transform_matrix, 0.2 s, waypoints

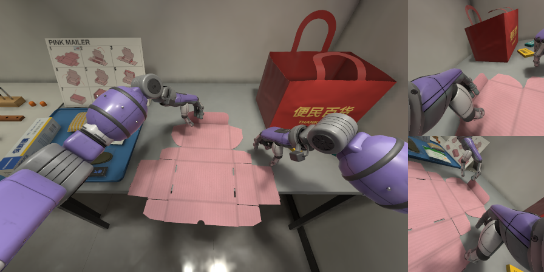R 486 -204 819, -2 4 -100, 88 47 0, 40, tips 15 9 125, 15 84 126, 6 44 74, -10 40 66. L 633 32 844, -10 -27 -96, -76 64 -10, 34, tips 15 -23 124, 21 -71 125, 4 -71 125, -12 -72 122. Base. Head 0 49. Camera 178 0 1265, 66 0 -75, 0 -100 0
right matrix: -0.473 0.881 -0.023 0.486 0.880 0.473 0.035 -0.204 0.042 -0.004 -0.999 0.819; gripper: 0.040; thumb: 0.015 0.009 0.125; index: 0.015 0.084 0.126; middle: 0.006 0.044 0.074; ring: -0.010 0.040 0.066
left matrix: -0.643 -0.759 -0.104 0.633 -0.717 0.644 -0.268 0.032 0.270 -0.098 -0.958 0.844; gripper: 0.034; thumb: 0.015 -0.023 0.124; index: 0.021 -0.071 0.125; middle: 0.004 -0.071 0.125; ring: -0.012 -0.072 0.122
base: 0.000 0.000 0.000
head: -0.001 0.849

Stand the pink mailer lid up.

right matrix: -0.471 0.881 -0.031 0.443 0.881 0.472 0.037 -0.205 0.048 -0.009 -0.999 0.804; thumb: 0.015 0.009 0.124; ring: -0.011 0.040 0.066
left matrix: -0.532 -0.840 -0.106 0.643 -0.775 0.534 -0.339 0.022 0.342 -0.099 -0.935 0.854; thumb: 0.015 -0.022 0.124; middle: 0.004 -0.072 0.126
